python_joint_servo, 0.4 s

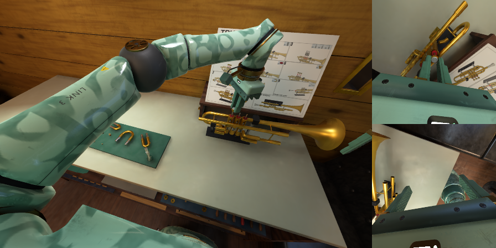R joints 90 79 -66 125 -130 133 -122, 361 -360 240, -1 0 -100, -87 -50 1, 110. L joints 105 -9 -93 50 -119 112 -40, 542 -63 213, 0 0 -100, 88 48 0, 15. Torso joints 330. Base. Head 15 48. Camera 145 20 524, 65 17 -74, 26 -97 0
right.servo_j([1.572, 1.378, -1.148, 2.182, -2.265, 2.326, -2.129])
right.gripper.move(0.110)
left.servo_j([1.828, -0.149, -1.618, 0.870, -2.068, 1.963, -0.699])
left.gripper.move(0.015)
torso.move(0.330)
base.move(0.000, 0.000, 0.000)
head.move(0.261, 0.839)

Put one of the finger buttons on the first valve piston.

right.servo_j([1.572, 1.375, -1.149, 2.179, -2.267, 2.326, -2.130])
left.servo_j([1.811, -0.144, -1.618, 0.879, -2.067, 1.938, -0.717])
left.gripper.move(0.009)
head.move(0.258, 0.839)
